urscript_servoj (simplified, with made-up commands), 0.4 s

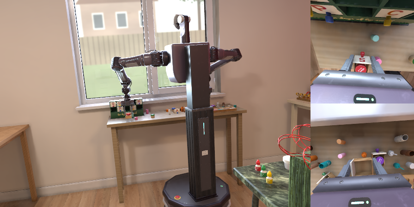R joints 87 74 -113 109 -56 -17 129, 436 -360 97, 20 -3 -98, -14 -99 0, 61. L joints 88 61 -120 86 -58 1 104, 465 391 61, 0 0 -100, -21 -98 0, 51. Torso joints 769. Base. Camera -1496 730 481, 94 -28 -17, -30 -95 -7
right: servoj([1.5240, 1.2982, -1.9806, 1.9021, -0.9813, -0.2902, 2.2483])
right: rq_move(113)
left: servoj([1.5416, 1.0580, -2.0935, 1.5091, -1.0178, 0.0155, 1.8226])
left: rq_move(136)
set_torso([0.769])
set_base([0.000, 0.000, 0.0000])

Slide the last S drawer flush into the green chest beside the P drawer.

right: servoj([1.5172, 1.0501, -1.9821, 1.9769, -1.0057, -0.3435, 2.3305])
right: rq_move(131)
left: servoj([1.6391, 1.0913, -2.1088, 1.5309, -1.0950, 0.0520, 1.5191])
left: rq_move(155)
set_base([0.000, 0.000, 0.0002])
